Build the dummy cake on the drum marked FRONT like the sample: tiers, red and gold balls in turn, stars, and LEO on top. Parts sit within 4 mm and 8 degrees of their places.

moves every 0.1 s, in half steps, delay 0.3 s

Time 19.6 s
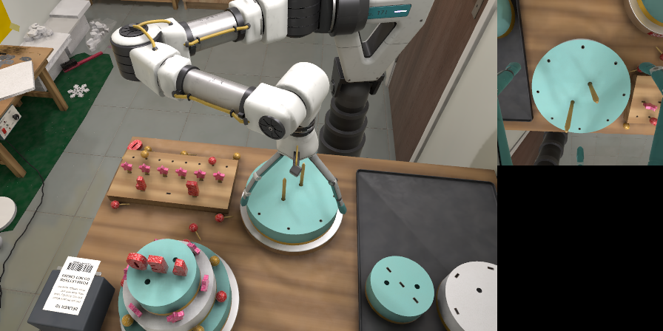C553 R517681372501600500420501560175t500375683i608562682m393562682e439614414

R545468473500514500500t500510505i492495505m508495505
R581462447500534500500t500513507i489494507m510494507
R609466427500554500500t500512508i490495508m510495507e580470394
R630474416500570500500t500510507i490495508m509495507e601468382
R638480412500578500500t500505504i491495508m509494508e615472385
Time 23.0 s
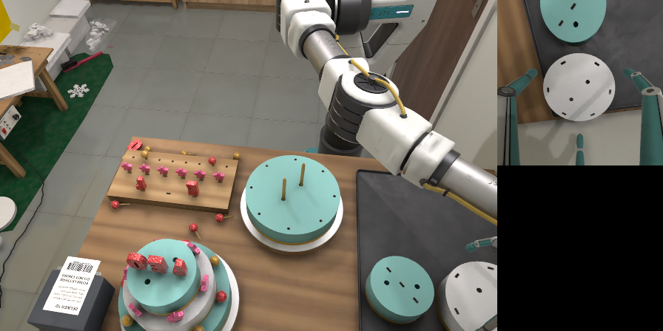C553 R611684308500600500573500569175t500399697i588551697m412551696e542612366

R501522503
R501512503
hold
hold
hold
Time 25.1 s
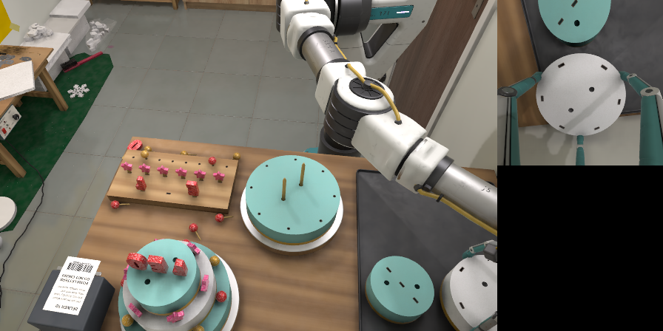C553 R609685309500600500571500571167t500411699i578545699m421546700e540613365

R409404600502432501500e372446516
R403414604502432501500e372456522
R398424607501432503500e374464529
R392434605501432503500
R386444605501430503500
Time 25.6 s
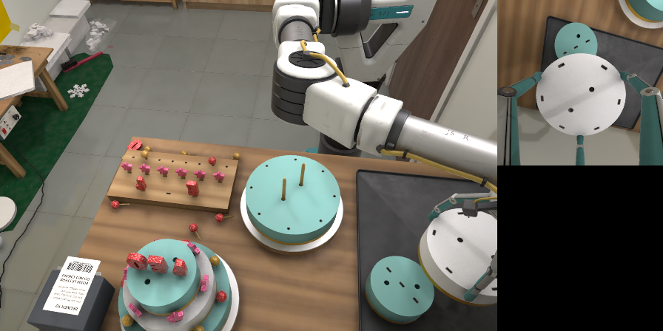C553 R594663325501600499537501593167t500411699i578545699m421546700e517600366

R379458600502430501500
R372466596504430501500
R366472590504430501500
R361474586501430503500m521489505
R357476578501430503500
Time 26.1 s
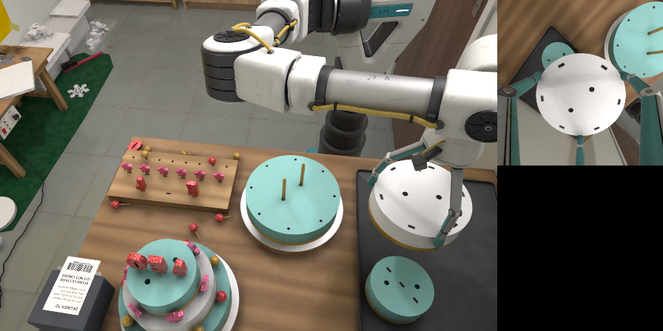C553 R570651346501600499489502599167t500411699i578545699m421546700e490594373

R357474574501432503500
R356476569501432503500
R358482564502436501500
R371498555502448501500
R393514546502462501500
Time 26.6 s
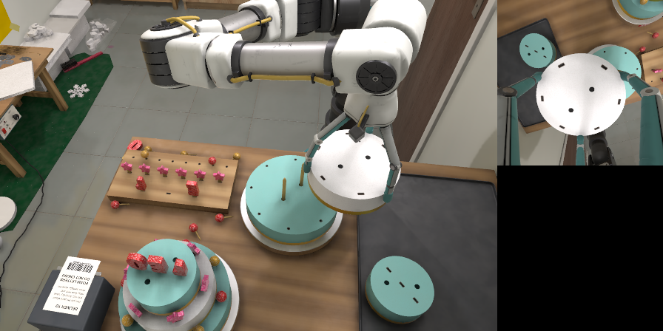C553 R541646362501600499443501582167t500412699i578545699m421546700e463598388

R428532530501476503500e442530571
R462540519e463520547
R487530508
hold
R501504503
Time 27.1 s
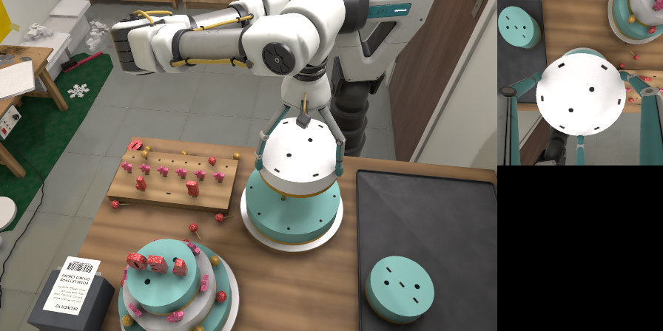C553 R519648371501600500421501561167t500412699i578545699m421546700e444605407

hold
hold
hold
hold
hold
Ri478489505
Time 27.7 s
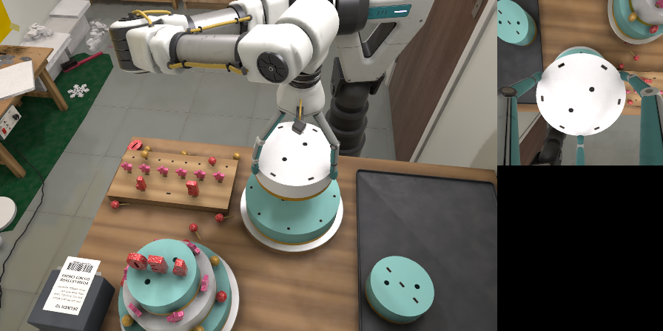C553 R517652372500600500420500560167t500412699i578545699m421546700e442607410

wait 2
R504500501500498500500
R506502500
R507506498
R504508499500498500500
R504510501
R501510503
R503510503
R502510501
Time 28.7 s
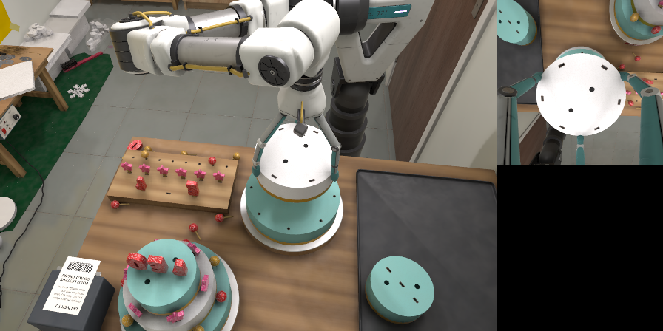C553 R517653372500600500419500559167t500412699i578546699m421546699e442607410

R502510501
R502510501
R503508503
R503504503
hold
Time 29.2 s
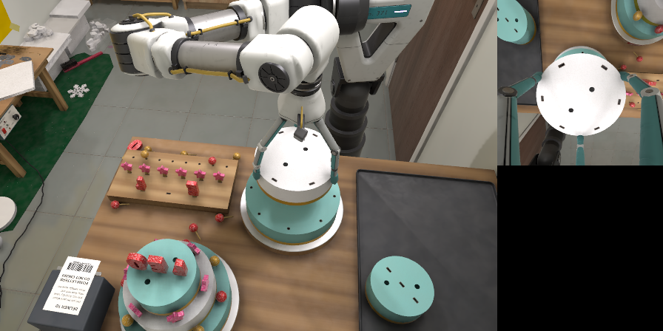C553 R517655371500600500419500559167t500412699i578546699m421546699e442608410

hold
hold
R501510503
R501526503
R501544503
R503556503i478488505m522490505
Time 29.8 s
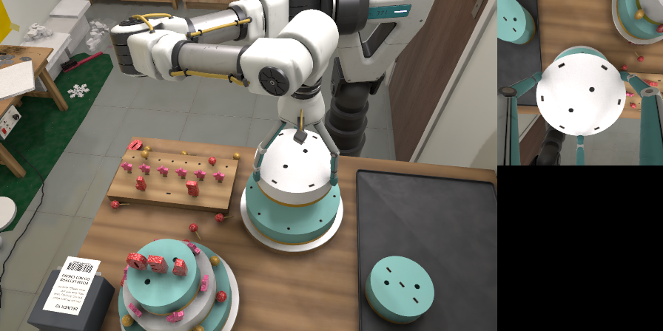C553 R517657371500600500419500559167t500412699i578546699m421546699e441609410

R503562503
R503560503
R502550501
R501538503
R501526503
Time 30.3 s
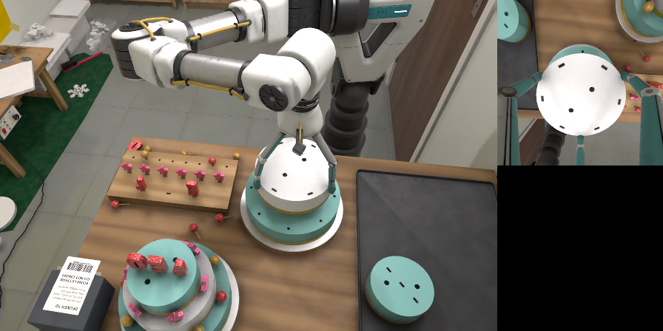C553 R517664371500600500419500559167t500412699i578546699m421547699e440612411

R503516503
hold
R502504501
R502500501
hold
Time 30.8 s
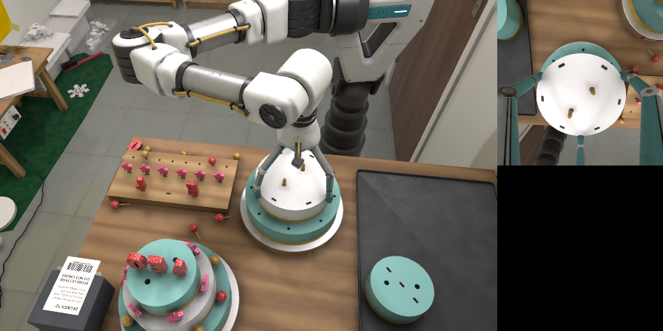C553 R517674372500600500419500559167t500412699i578546699m421547699e440615412

hold
Rt500507502i489494503m511494503
Rt500499500i500500501m500500501
Ri501500500m499501500
Rt500499500i501501500m499501500
Rt500498500i501501500m499501500
Rt500497500i502501500m498501500
Rt500491499i506503499m493503498
Rt500491498i506503498
Rm497501498
hold
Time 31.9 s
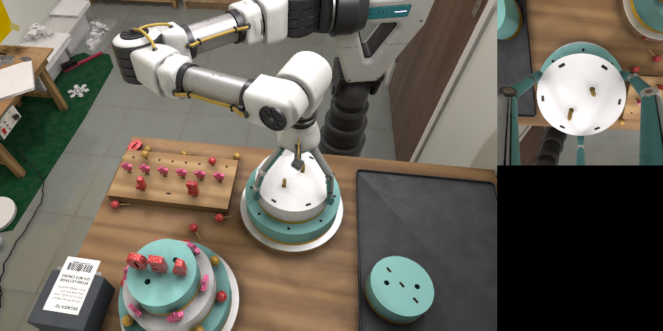C553 R517675371500600500419500559174t500408699i581548699m418549699e440615412

Rm500499500
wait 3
R503496503
R503494503
R503488503
R501480503
R501464503
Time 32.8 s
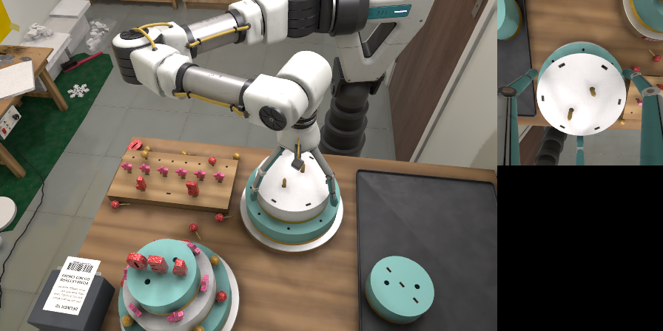C553 R517675371500600500419500559175t500399697i587551697m413550697e440615412

R501440503e504476499
R503436503
R504454501
hold
R502492501
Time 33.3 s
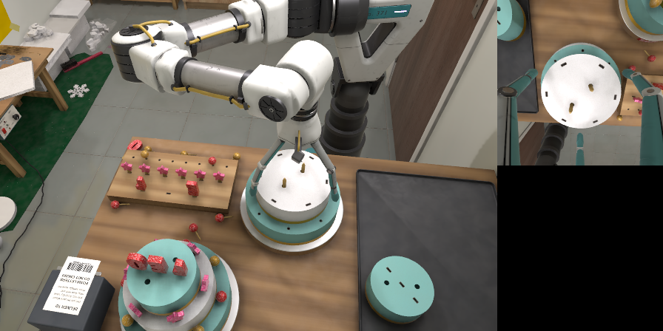C553 R517668371500600500419500559175t500399697i587551697m413550697e440613412

hold
hold
R521486482499506502500t500503502i498498502m503499502
R543478460499514502500t500509502i493496502m508496502
R576480427500530500500t500513502i490494502m511494502
R599492401500544500500t500511501i490494501m509494501
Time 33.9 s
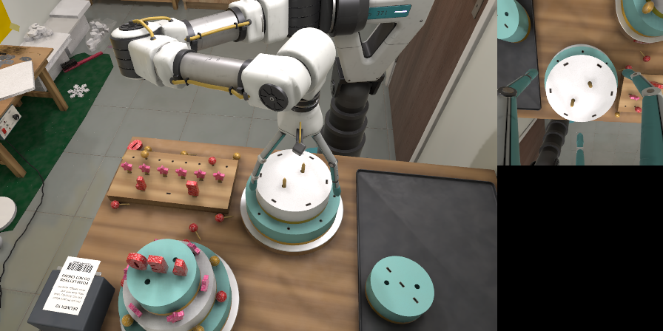C553 R517664371500600500419500559175t500399697i587551697m413550697e441611411

R615508385500554500500t500511500i491494500m509494500
R622518379500558500500m505497500e610486394
R623528381498558499500t500505501i494497502m506497502e613494403
R621532381497558501500t500501500i499500500m501500500e619500412
R618540382496558501500t500503500i496498500m503498500e623508419
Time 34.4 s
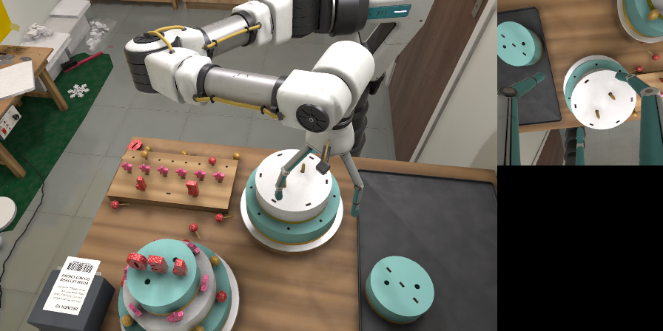C553 R529662359500600500431500572161t500413700i576544700m425543700e454608394

R616544383498556499500i499499499m501500499e626510429
R606552393496552499500i498499499m502499499e620518439
R594554405496544499500t500505501i494496501m506497501
R568558432496530499500t500500499i499500500m500499500
R542556457t500499500m499500500
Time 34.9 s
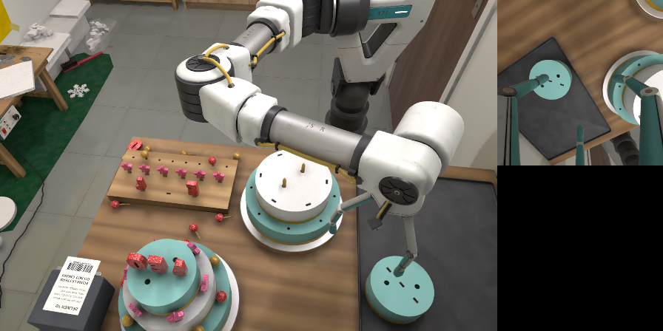C553 R556670331500600501469499595144t500422700i568539700m432539700e480607375

R521540482498508499500
R508520494
hold
hold
hold
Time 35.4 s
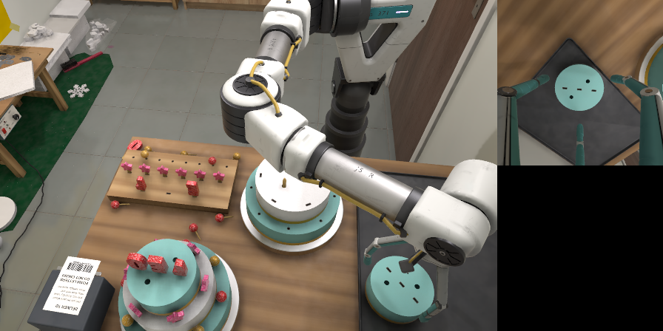C553 R569681317500600501489499599142t500422700i566539700m433538700e496612368

hold
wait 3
R499514502
R499530504
R497546503
R499548504
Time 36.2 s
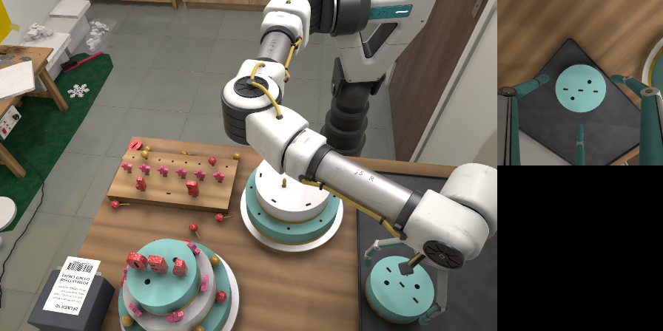C553 R569682317500600500490500600142t500422700i567539700m433539700e496612368

R501542503
R501532503
R501522503
R501512503
hold
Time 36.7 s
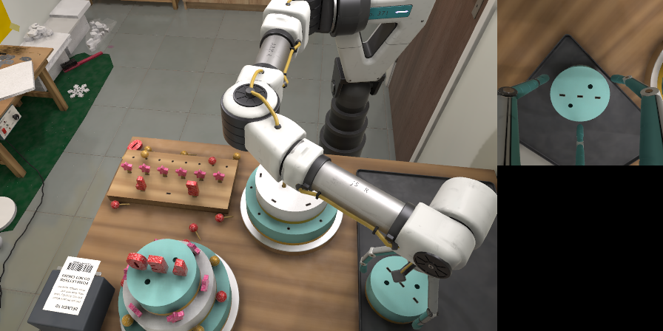C553 R569691317500600500490500600142t500422700i567539700m433539700e495616368

hold
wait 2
Rt500504500i496497500m504498500
Rt500510500i491494500m509495500
Rt500511500i490494500m509495500
Rt500511500i491495500m509495500
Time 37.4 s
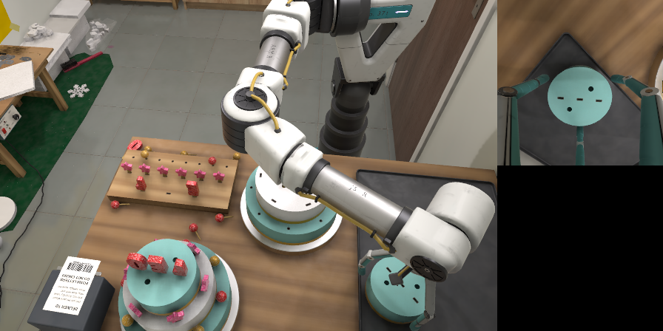C553 R569693317500600500490500600142t500422700i567539700m433539700e495618368

Rt500504500i496498500m503498500
Rt500501500
Rt500506500i490494500m509494500
Rt500512500i483490500m517490500
R502484501t500515500i481488500m520489500
R501460503
R494424511498492499500
